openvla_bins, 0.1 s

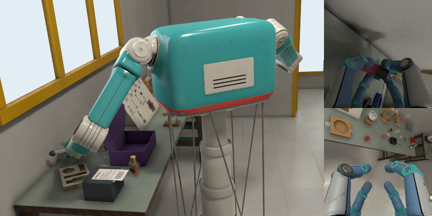R 297 -303 1915, -33 45 83, 76 -39 52, 36, tips 0 -24 123, 25 0 123, 0 25 123, -25 0 123. L -406 184 1614, -32 13 94, -82 -54 -20, 23, tips 0 17 122, 19 0 123, 0 -20 123, -18 0 122. Base. Camera 685, -8 -95 -31

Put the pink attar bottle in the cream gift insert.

128 128 128 128 128 128 73 128 128 128 128 128 128 128 128 128 128 128 128 128 126 128 128 128 128 17 128 128 128 128 128 128 128 128 128 128 128 128 128 128 128
